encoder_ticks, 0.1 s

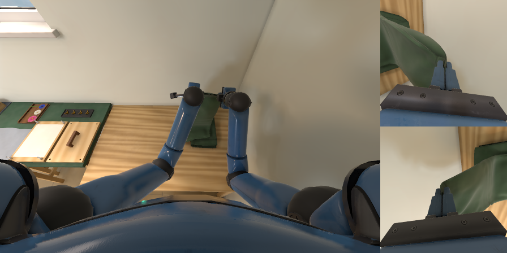R joints -5 15 124 0 -88 -84, 620 -164 1248, 79 8 -61, -62 5 -78, 6. L joints -31 26 110 -23 -89 -76, 633 -14 1262, 78 -1 -62, 62 -12 78, 6. Torso joints 842. Base. Head 0 57. Camera 100 0 1755, 54 0 -84, 0 -100 0
1987,2224,3462,2052,1052,1094,6,1695,2347,3297,1782,1040,1187,6,842,0,0,2048,2049,2701

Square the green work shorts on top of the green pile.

1989,2241,3441,2054,1050,1093,3,1701,2363,3273,1785,1041,1182,4,842,0,0,2048,2050,2700
